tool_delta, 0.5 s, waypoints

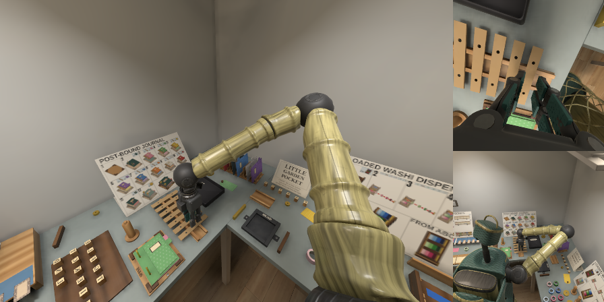R -142 561 410, -2 100 1, 75 2 -66, 24. Base. Head -29 30. Camera 634, 0 50 87, 100 0 0

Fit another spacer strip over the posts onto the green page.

R500500541500500500506 B500500500
